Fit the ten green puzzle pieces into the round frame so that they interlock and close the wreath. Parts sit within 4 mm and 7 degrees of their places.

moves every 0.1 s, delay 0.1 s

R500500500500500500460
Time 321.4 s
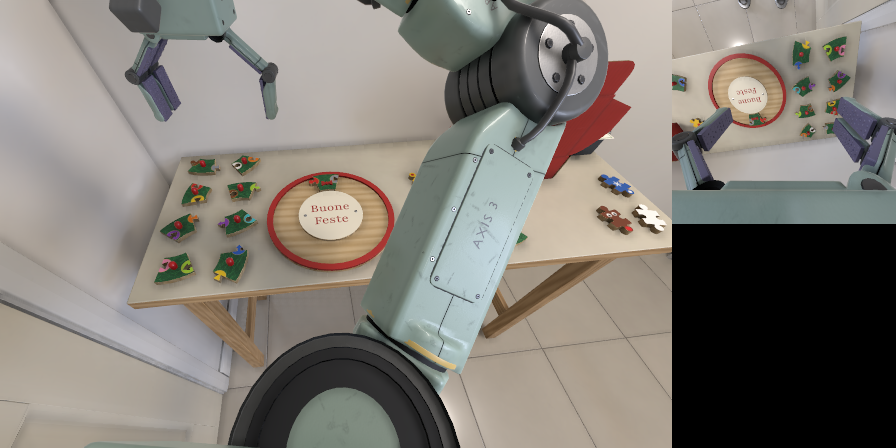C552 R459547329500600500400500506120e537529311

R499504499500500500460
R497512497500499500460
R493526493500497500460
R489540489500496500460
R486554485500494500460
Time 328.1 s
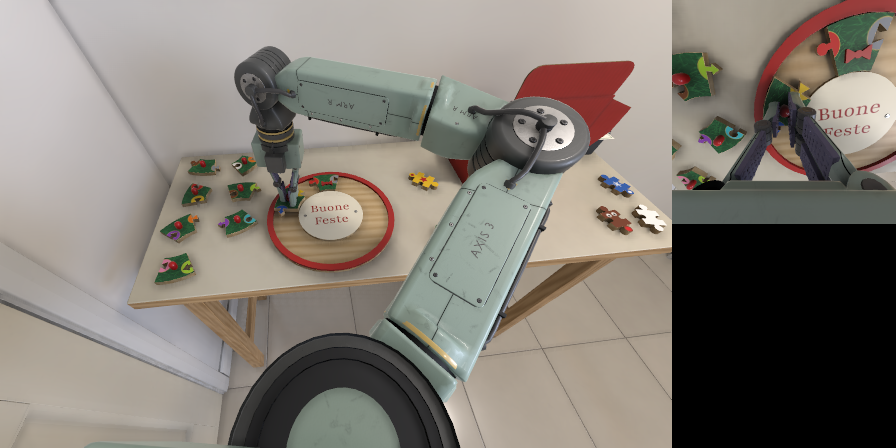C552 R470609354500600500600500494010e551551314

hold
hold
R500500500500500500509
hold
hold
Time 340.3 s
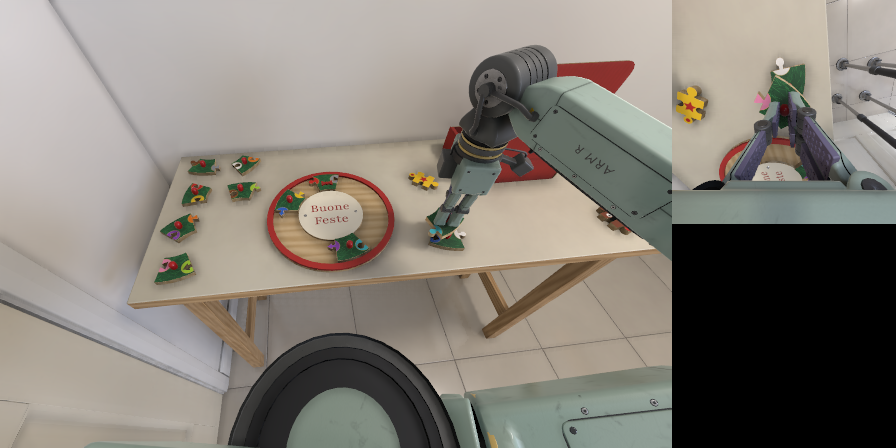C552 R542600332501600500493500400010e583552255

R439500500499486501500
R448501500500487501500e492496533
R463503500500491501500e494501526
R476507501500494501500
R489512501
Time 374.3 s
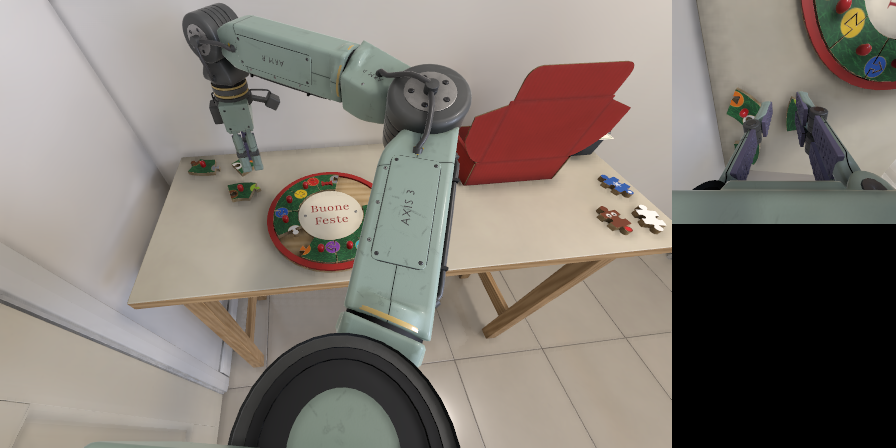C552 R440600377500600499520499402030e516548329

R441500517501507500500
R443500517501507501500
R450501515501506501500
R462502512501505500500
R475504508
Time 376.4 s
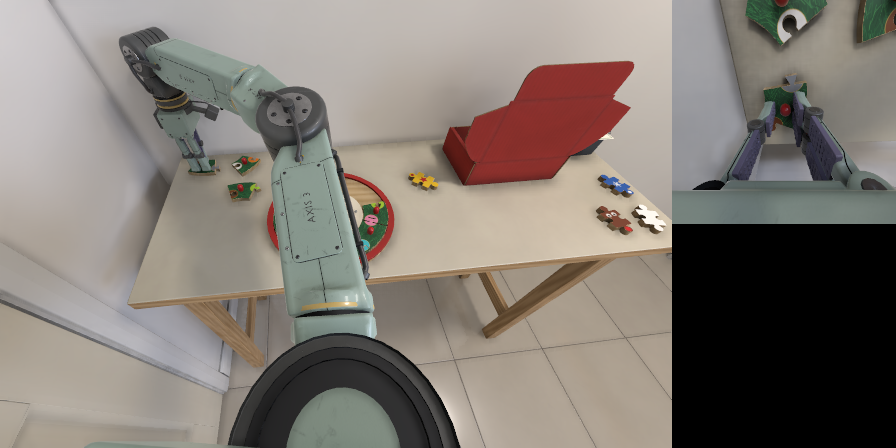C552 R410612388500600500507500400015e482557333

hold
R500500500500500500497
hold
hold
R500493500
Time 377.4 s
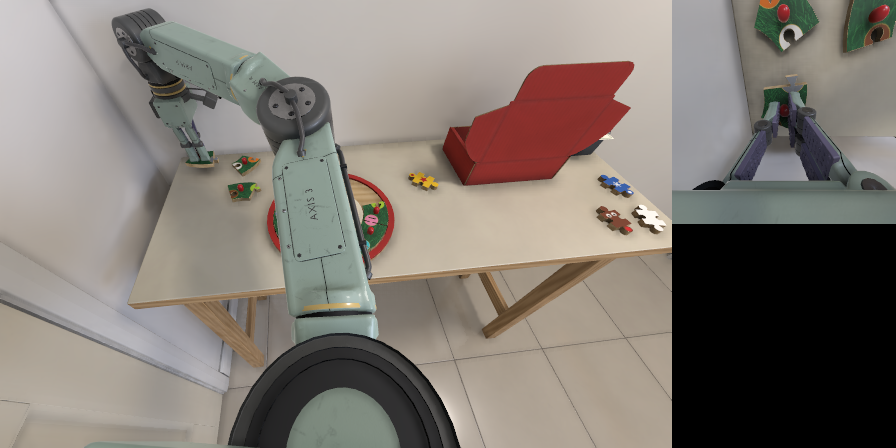C552 R414602386500600500517500401010e489551332

R551496483500462500500
R559498481499455499500e565501496
R561500482499453499500
R561501483499452500500
R558500486499452500500
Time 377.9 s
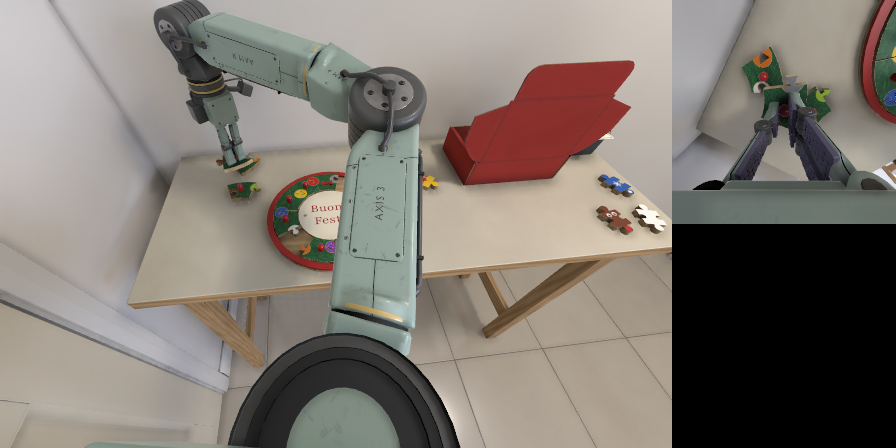C552 R442600377500600501579501439010e522551329

R557500488499451499500
R555501491499451499500
R554501493499452500500
R554501494499451500500
R553500494499452499500e536499475
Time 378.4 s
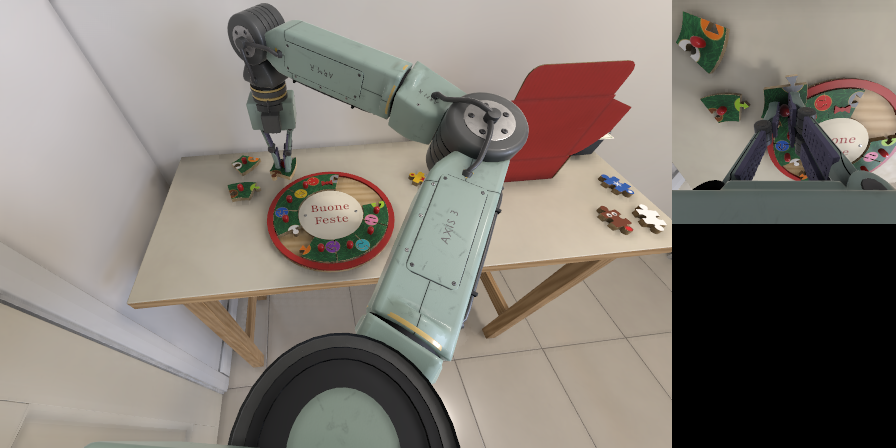C552 R474600372499600500595500531010e546556319

R553500494500452499500e535499473
R552500495500452500500e532498472
R545501496499458500500e526496474
R538502496499464499500
R526504497500475499500
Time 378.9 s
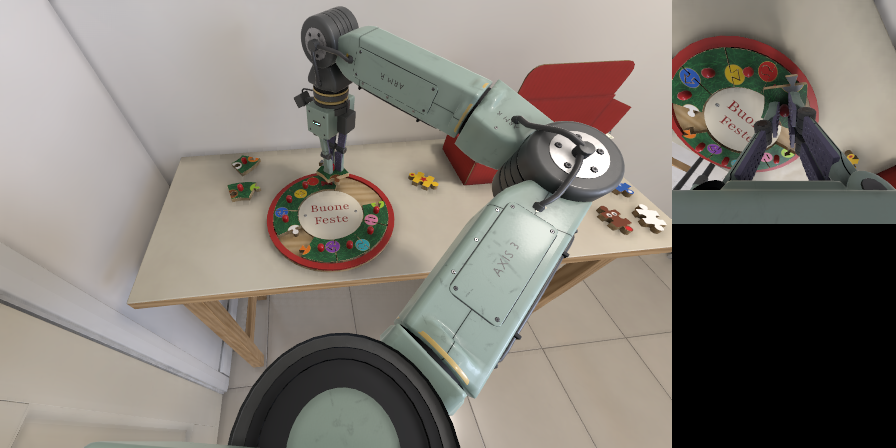C552 R497600369499600500550500587010e561555305

R516508499500485500500
R507512500500493500500
R502514500
R500510500
R500505500
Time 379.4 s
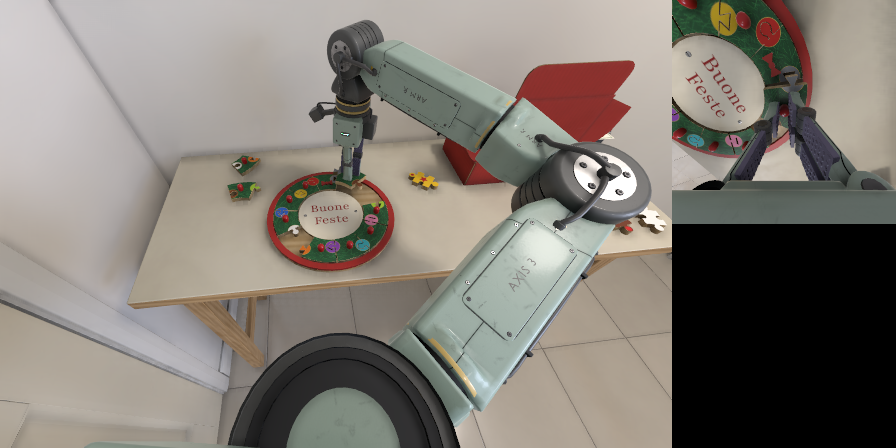C552 R504605369500600500532500595010e565559303

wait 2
R500500500
hold
R500500500500499500500
R500501500500497500500
R500503500500496500500
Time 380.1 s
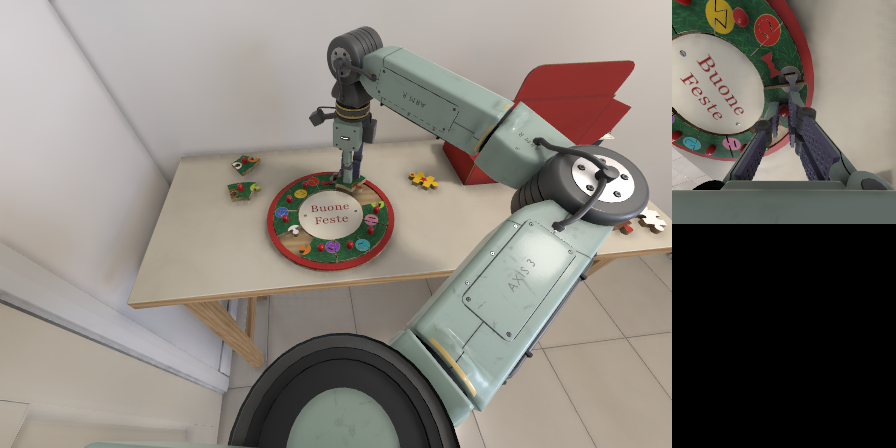C552 R504606369500600500530500595010e565559303

R500506500500497500500
R500508500
R500507500
R500506500
R500504500
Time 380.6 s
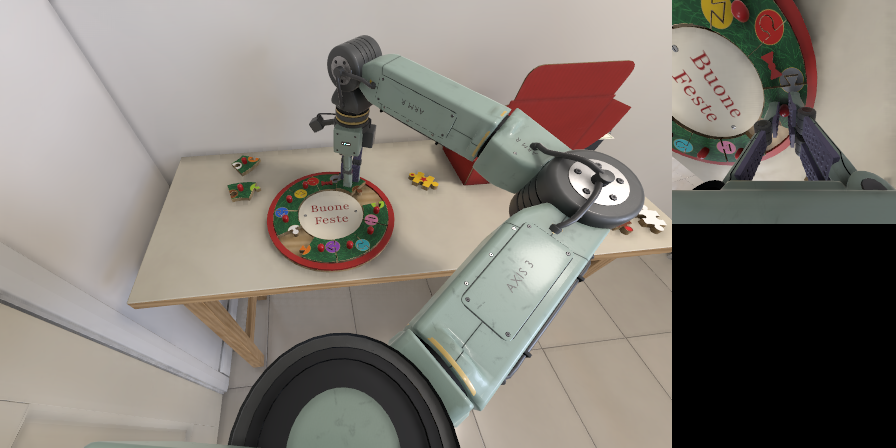C552 R504609369500600500528500596010e565561303

hold
hold
hold
R500500500500500500509
hold
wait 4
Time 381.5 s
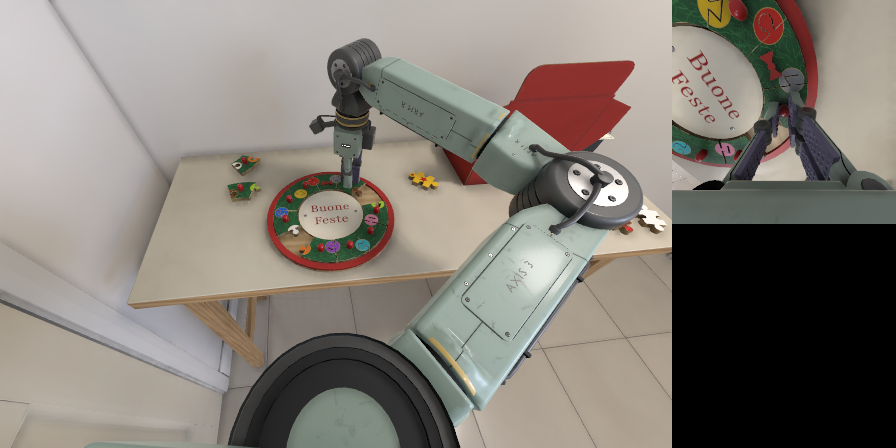C552 R504610369500600500528500596015e565561303

hold
hold
R500497500500500500511
R500491500
R497483501500499500500
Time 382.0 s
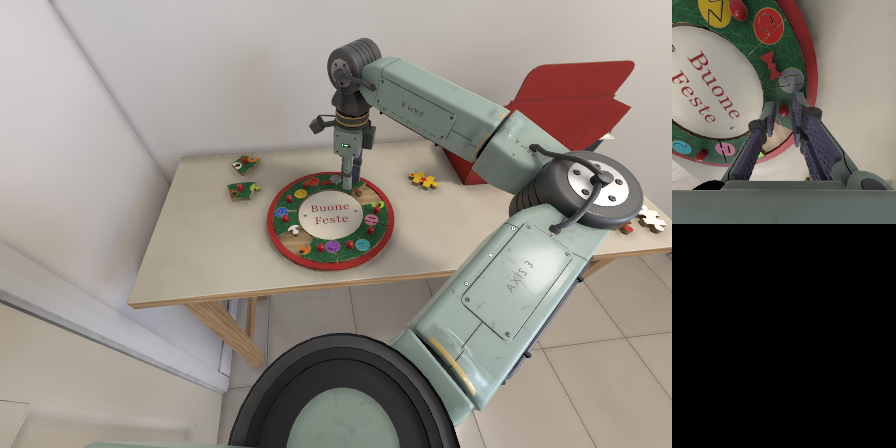C552 R504609368500600500528500596026e565560303

R493477502
R483479505500498500500
R471487509500497500500
R457495513500495500500
R447500516500494500500
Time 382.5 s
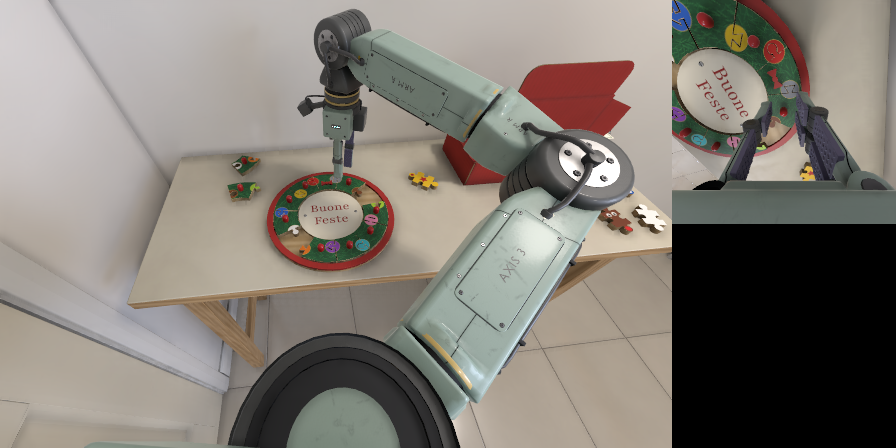C552 R494600371500600500524500597030e556555311

R442500517500493500500
R440500518500493500500
R439500518501493500500
R441500518501493500500
R442500518501493500500
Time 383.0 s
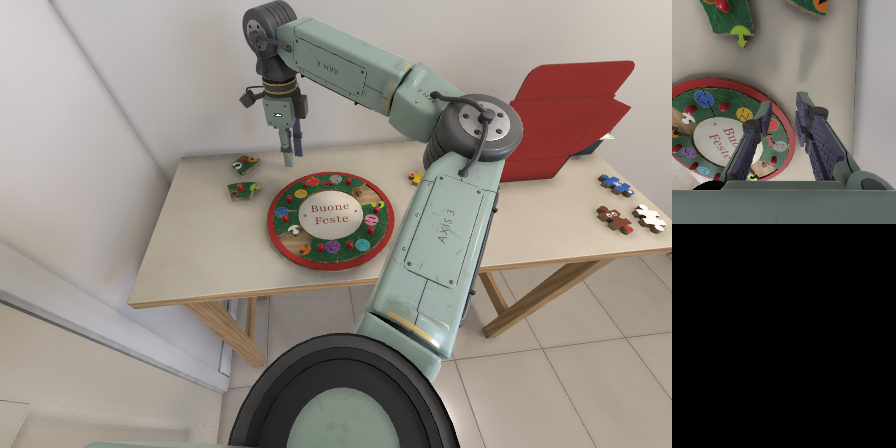C552 R463600381500600499512501599030e530554327

R444500518501493500500
R452501515501494500500
R462501512501496501500
R477503508501498501500
R488507504
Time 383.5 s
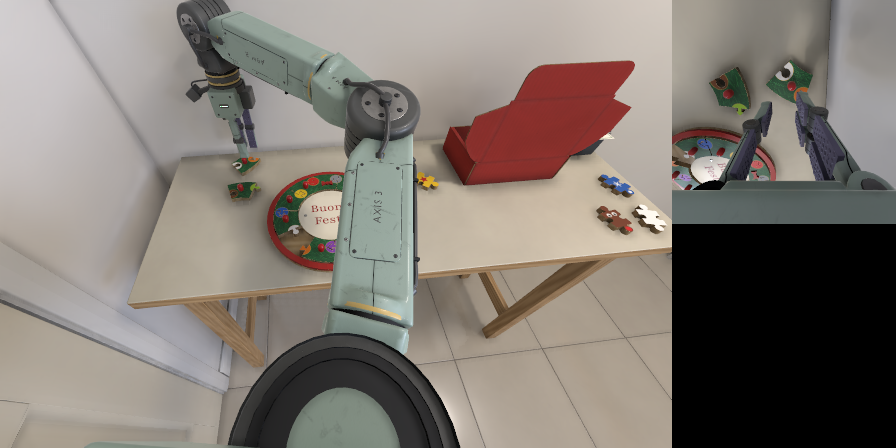C552 R438600388500600499502501600030e507555333

R496508502
R500506501
hold
R500501500500499500500
hold
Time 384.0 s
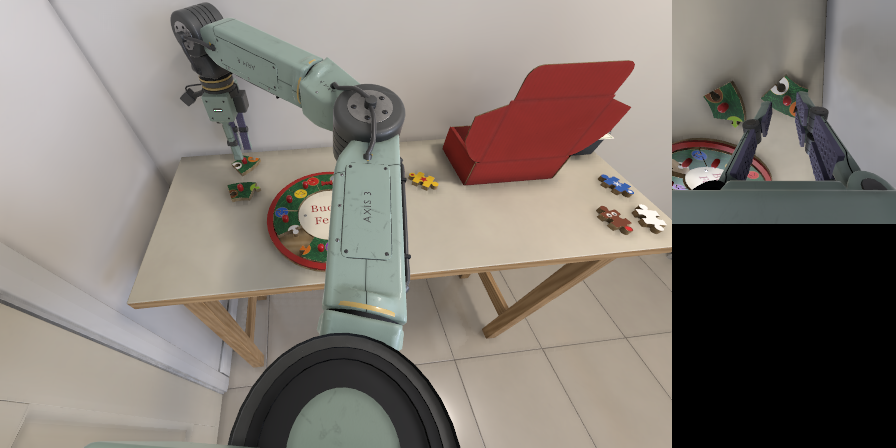C552 R437603389500600500501500600030e507556333

R500500500500500500500
hold
R500504501
R499511502
R499516503
R499516502
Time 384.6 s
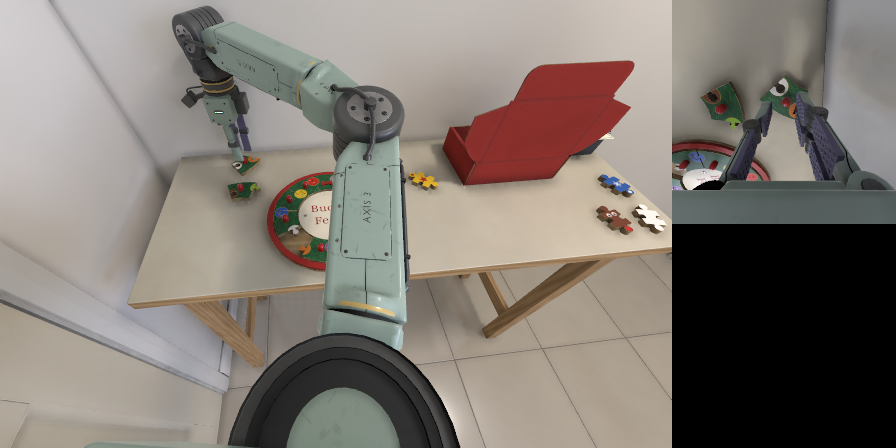C552 R436606389500600500501500600030e506558334

R500512501
R500508500
R500504500500500500479
R500502500
R500501500
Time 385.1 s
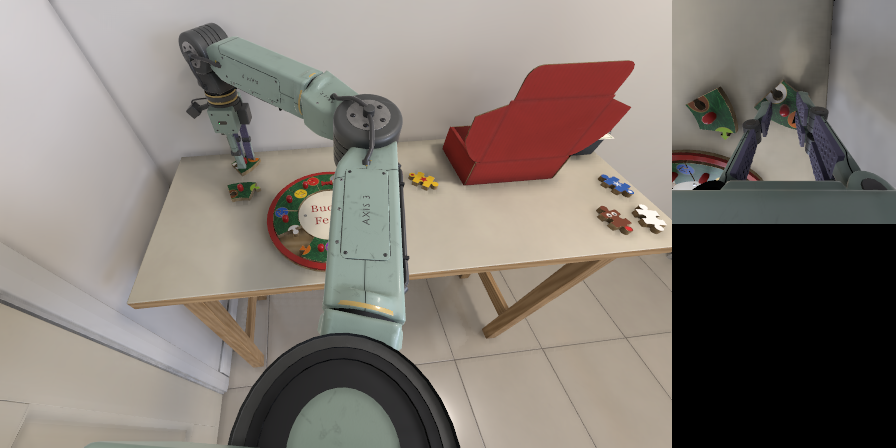C552 R436611390500600500501500600028e507560334

hold
hold
hold
hold
R500500500500500500497
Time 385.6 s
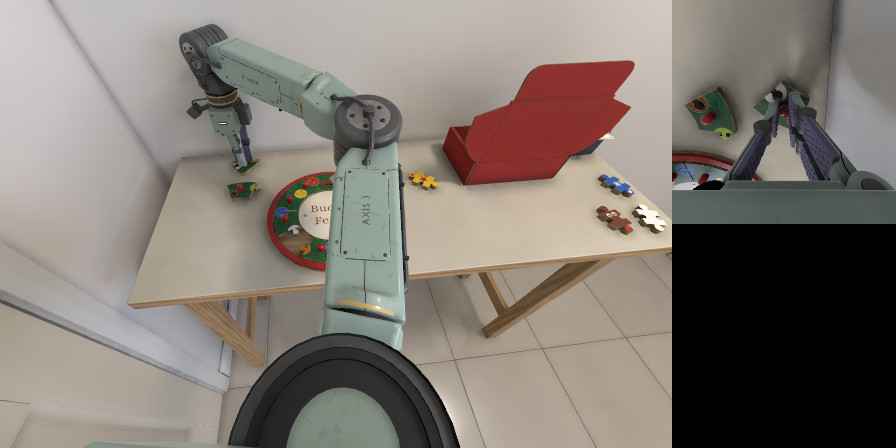C552 R436611390500600500501500600011e507560334

hold
hold
R500493500
R500485499500501500500
R504476493500505500500
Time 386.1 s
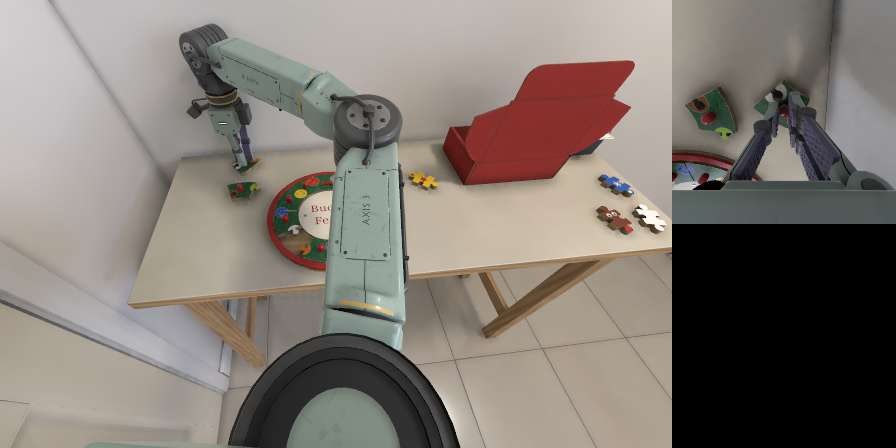C552 R436609390500600500501500600011e506559334

R509472486500511500500
R518480474500522500500
R525491462500532500500
R532498452500540500500e553494484
R536500445499545500500e555493479
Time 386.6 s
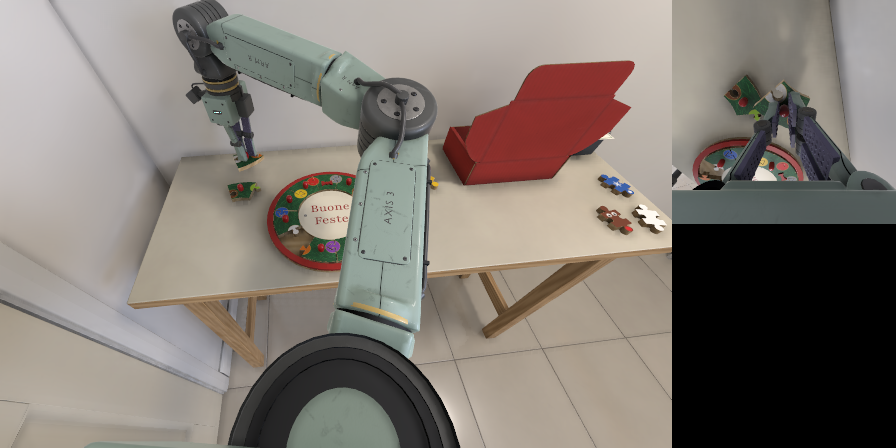C552 R445600377500600501537499593011e524552329

R538500442499548500500e554487473
R538500442499549500500e551482467
R537501443498548500500
R537501442498548500500e546491463
R534500447499544500500e540500467
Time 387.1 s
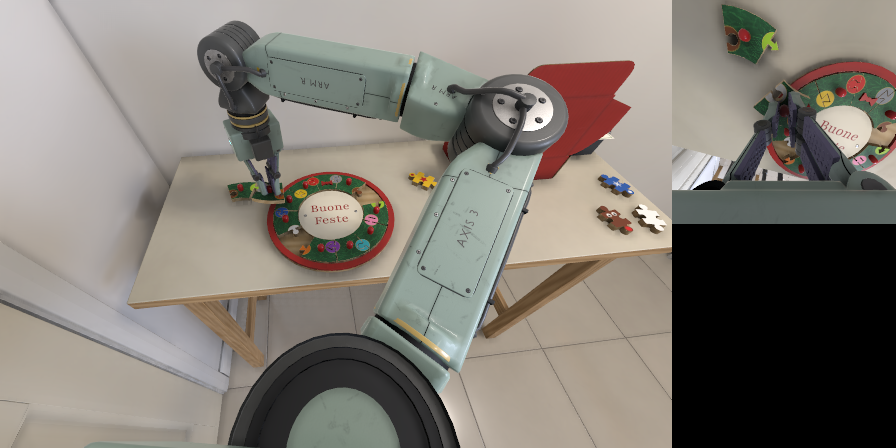C552 R466600344500600501597500523011e551545311

R529501455499537500500e534499468
R521504467498527500500
R514507479498518500500
R506511490499509500500
R502514497
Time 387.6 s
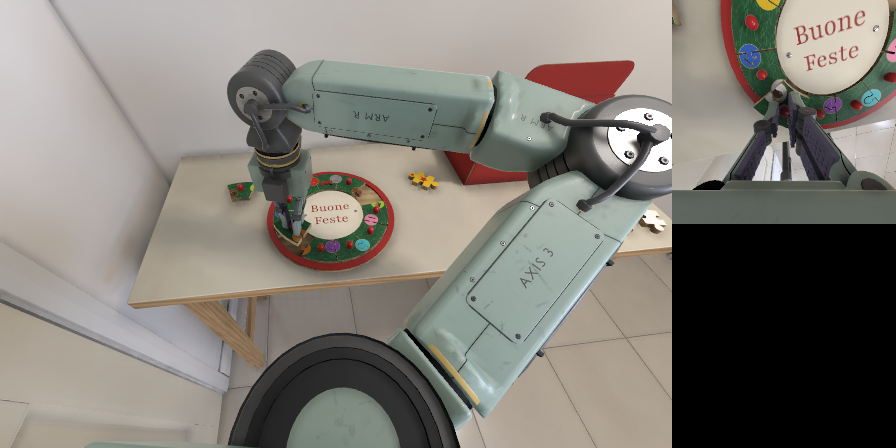C552 R476602329500600501598500480011e562544299

R500511500499500500500
R500506501
hold
R500500500
hold
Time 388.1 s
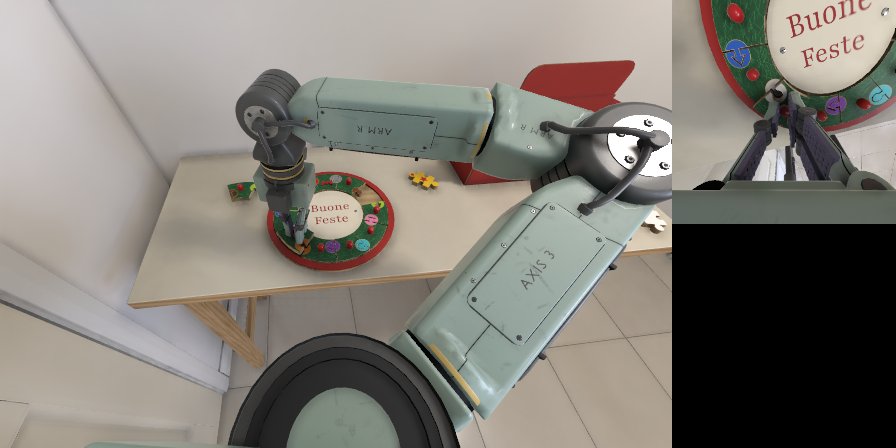C552 R476606328500600500598500479011e562545300

hold
R500501500500498500500
R500502500500497500500
R500505500
R500507500500499500500
R500508500
R500507500
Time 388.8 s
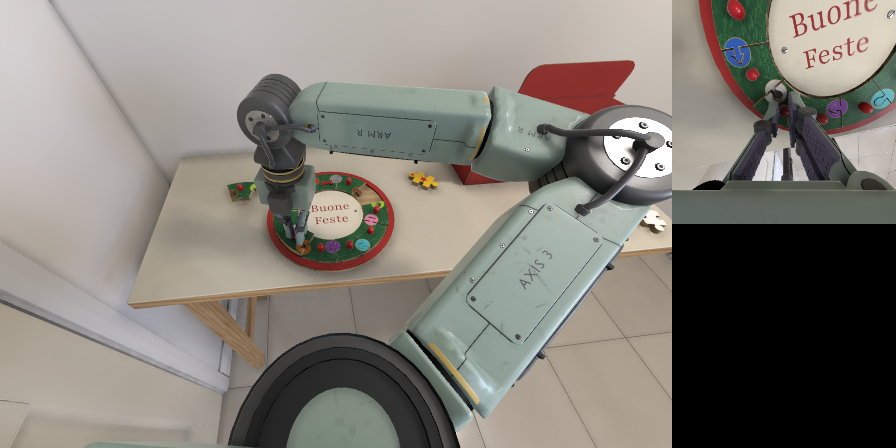C552 R476608328500600500598500482011e562547301

R500504500
hold
hold
R500500500500500500508
hold
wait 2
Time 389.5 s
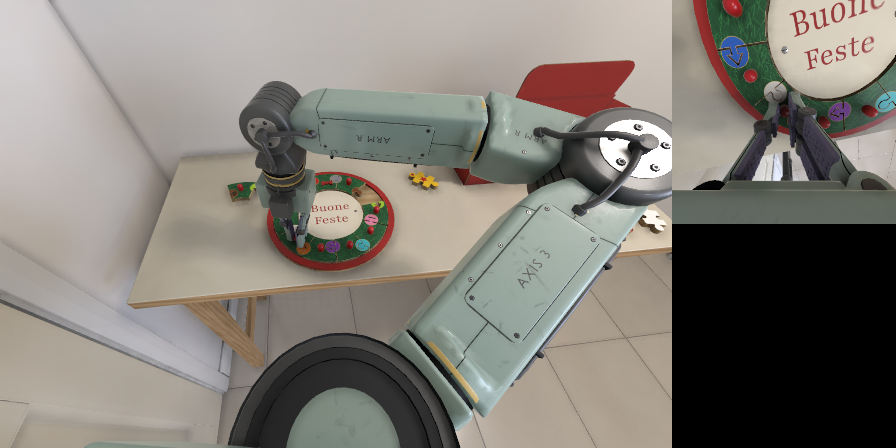C552 R476609328500600500598500482011e562547301

hold
hold
R500496500500500500511
R500489500
R497482503500501500500
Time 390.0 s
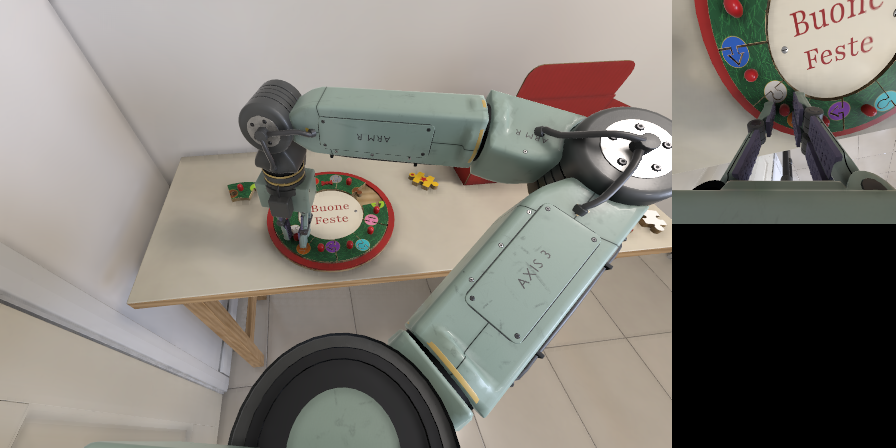C552 R476607328500600500598500482029e562546300

R492478508500502500500
R483480517500504500500e483500519
R472489528500506500500e472509533
R461497539500509500500e461506539
R456501544500510500500e453498536
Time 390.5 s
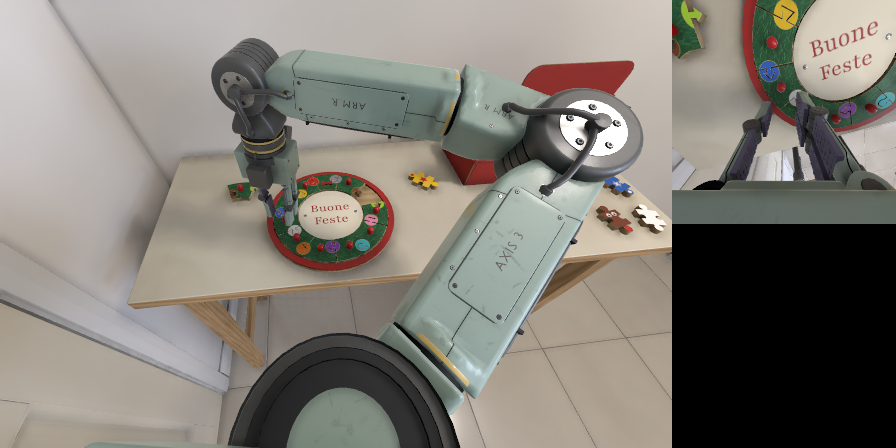C552 R465600340500600499596500473030e550546312

R453500547501511500500e449497533
R452500548501511500500
R456501544501510500500
R465501535501508500500
R477503523502506501500
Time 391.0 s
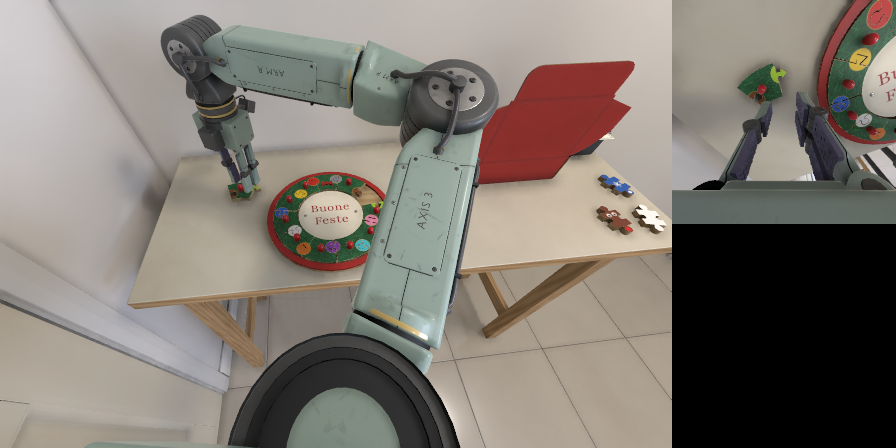C552 R442600362501600498590499457030e525546326

R489507513
R496509505501501500500
R499506502
R500503500
hold
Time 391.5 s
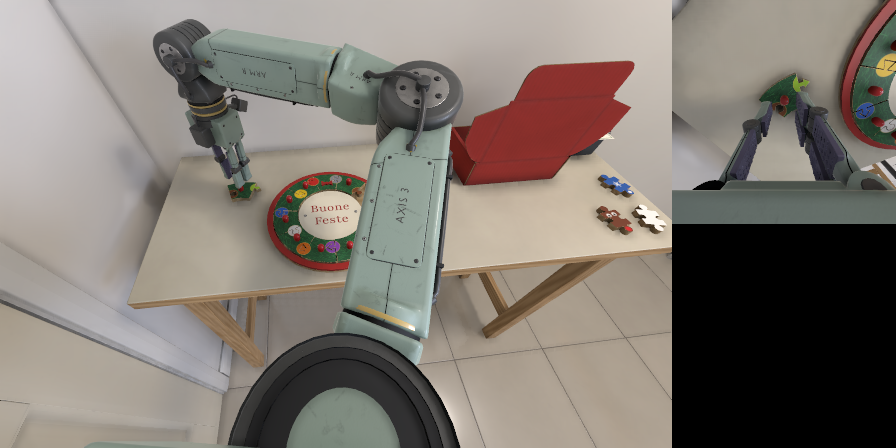C552 R439603365500600500589499454030e521547328

hold
hold
R500506500
R500513500
R500517501
R500516501
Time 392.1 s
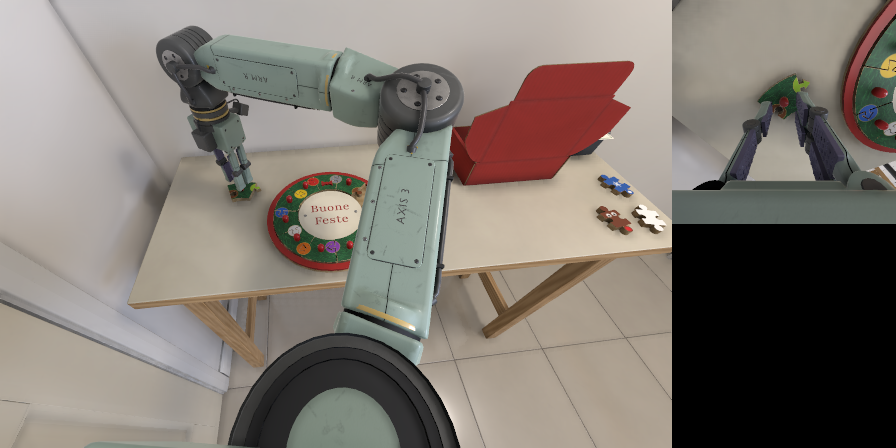C552 R439607365500600500589500454030e521549328

R500511500
R500506499500500501479
R500503500
hold
R500501500
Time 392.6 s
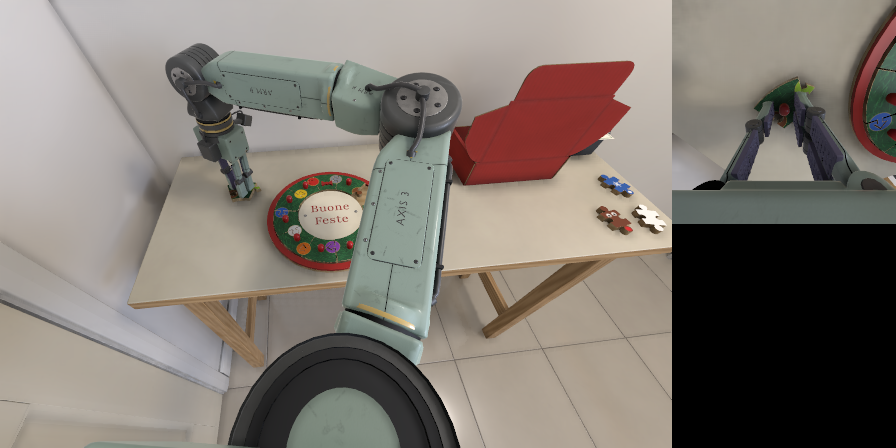C552 R439611365500600500589500454018e522551329

hold
hold
R500493500
R502484500
R508475500500503500500
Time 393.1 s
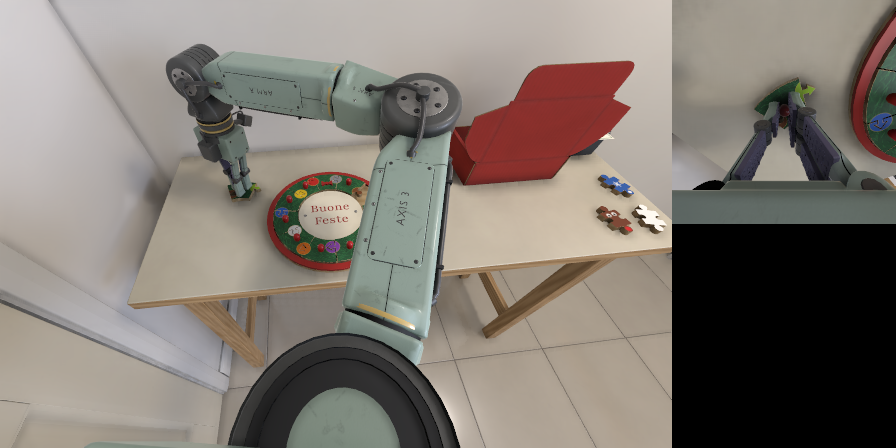C552 R439609365500600500589500454011e522549328

R517472499500508499500
R533480497500515499500
R548491496500521500500
R560498496500526500500e549502477
R567500495500529500500e553511474
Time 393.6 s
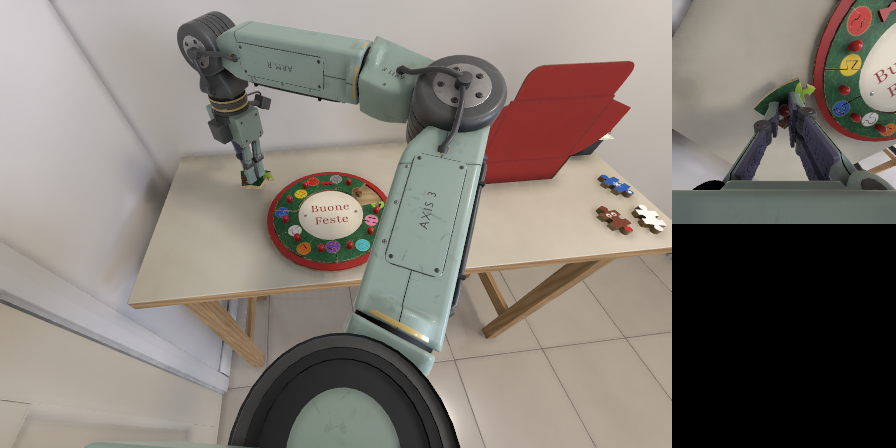C552 R456600364500600501575500434011e538544320

R569501495499530500500e552510469
R570500495499531500500e548502463
R570500495499531500500e543499460
R568500495500530499500
R564500495500528499500
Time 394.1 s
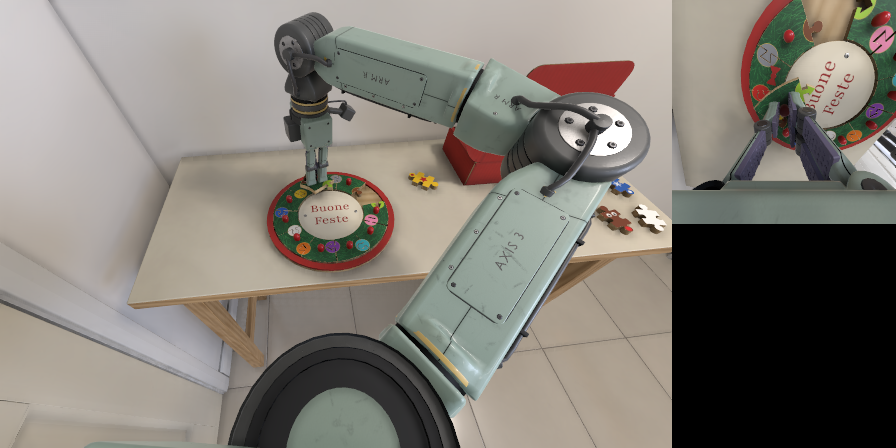C552 R492600361499600500529500404011e562546300

R556500495499525499500
R540504497499518500500
R524507499500511500500
R512512499500505499500
R504514499
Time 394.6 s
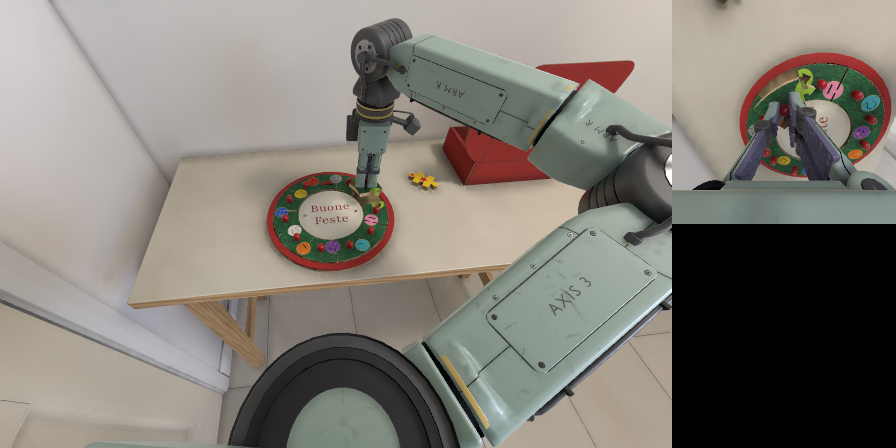C552 R514602360499600500495500400011e570546288

R500511500
R499505501
hold
R500500500
hold
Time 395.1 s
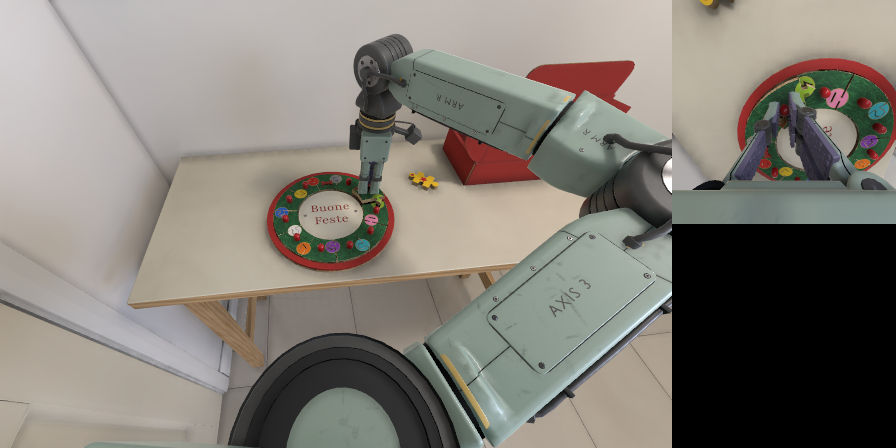C552 R514606360500600500495500400011e571547289

hold
R500501500500499500500
R501503500
R501505500500499500500
R500507500
R500508500
R500507500
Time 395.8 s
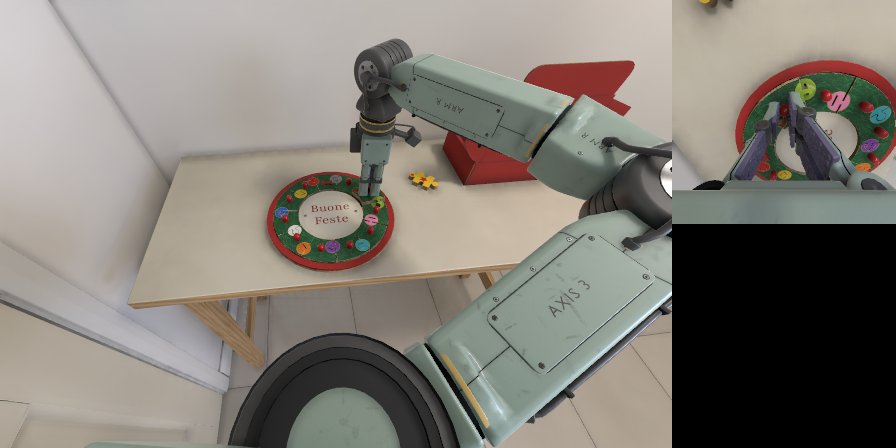C552 R514608360500600500497500400011e571548289

R500504501
hold
hold
hold
R500500500500500500508
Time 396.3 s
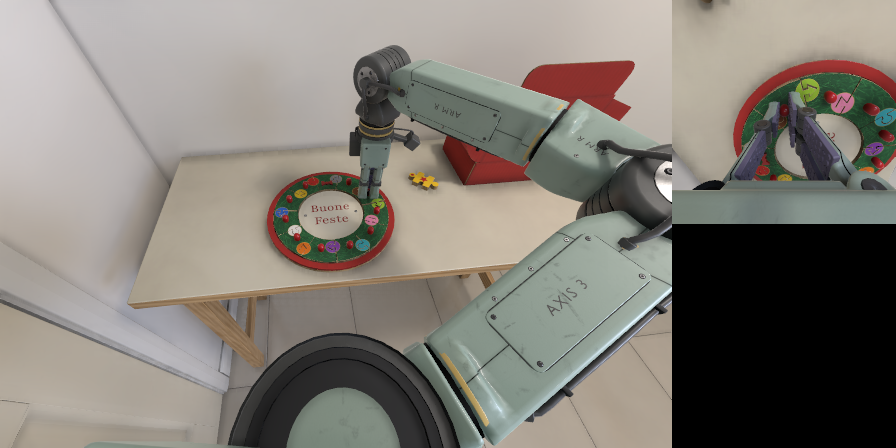C552 R514609360500600500496500400011e571549289

hold
hold
R500500500
R500499500500500500511
R500495500
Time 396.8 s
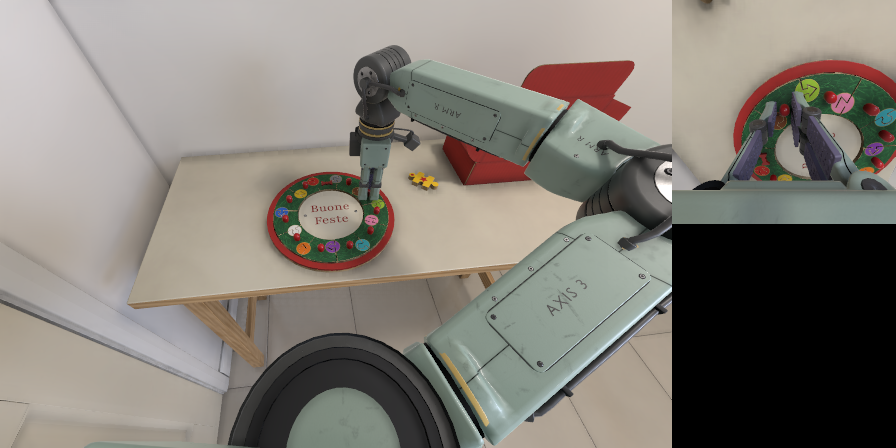C552 R514609360500600500496500400020e571549289

R499487499500500500540
R496474497500500500540
R492462495500500500540e495486498
R484453490500500500540
R477450485500500500540
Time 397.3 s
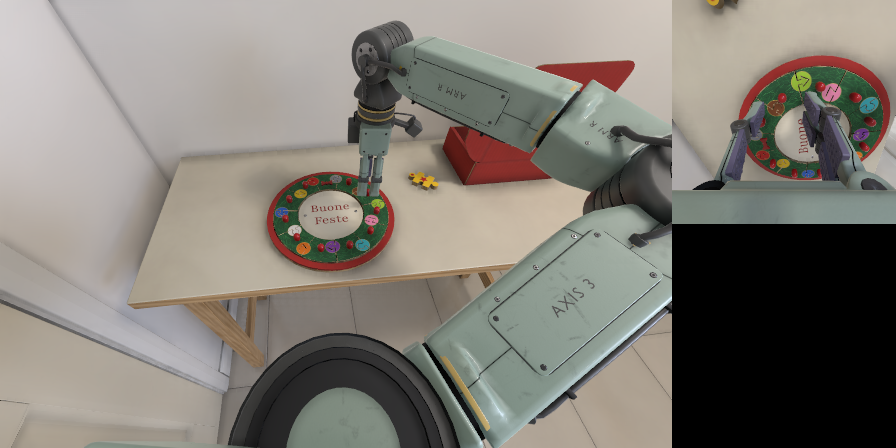C552 R512597358500600500496500400059e569542288

R477454486500500500540
R484467490499500500540
R493484496499500500539
R498494499
R500500500
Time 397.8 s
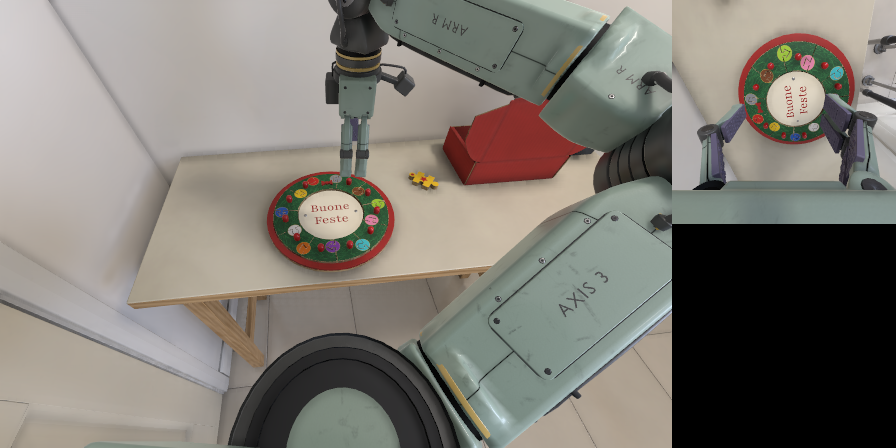C552 R504579353500600500496500400103e564534288

hold
hold
hold
hold
hold
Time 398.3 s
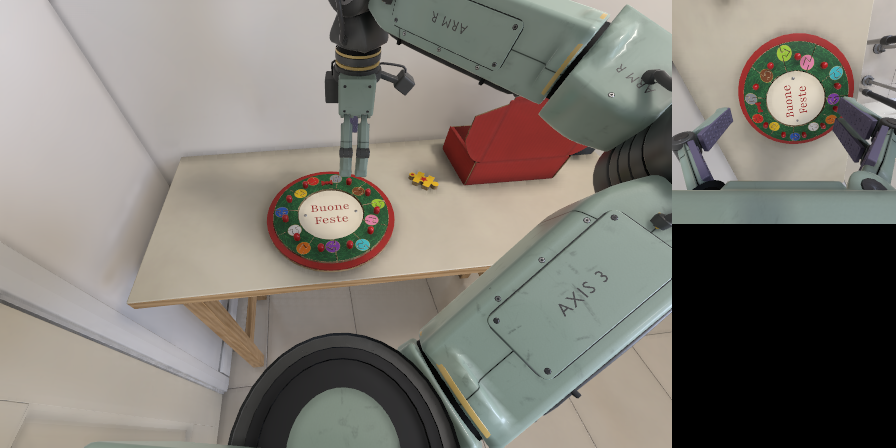C552 R504579353500600500496500400120e564534288

hold
hold
hold
hold
hold
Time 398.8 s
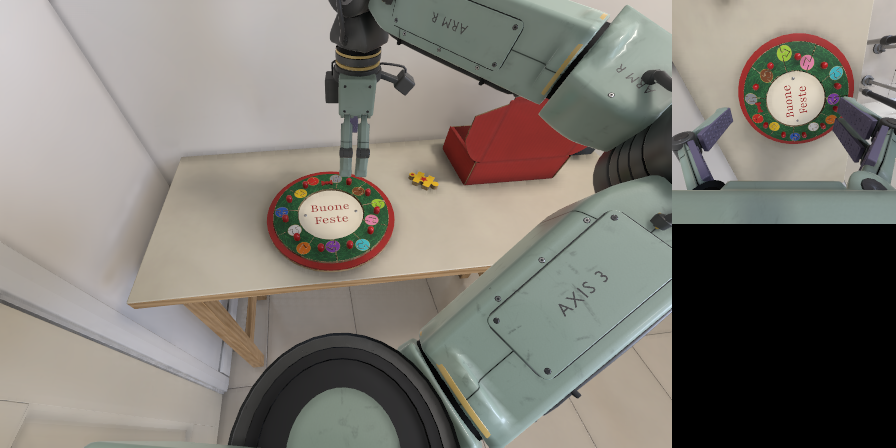C552 R504579353500600500496500400120e564534288

done
